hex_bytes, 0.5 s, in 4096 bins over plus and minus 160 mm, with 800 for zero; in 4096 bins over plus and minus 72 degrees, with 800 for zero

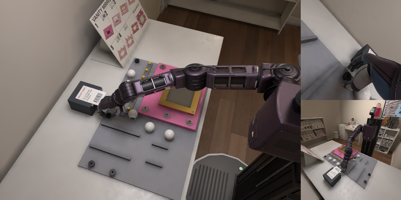R -149 907 552, 1 100 0, -98 0 18, 33, tips 12 17 104, 20 63 106, 6 62 106, -8 34 55, -18 33 50. Base. Camera 943, 3 82 57, 100 -4 0

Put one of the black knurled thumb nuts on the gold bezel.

7F07F68D0800800800A597FE83880A8017B78008037C07F88008008008008008008038007FE
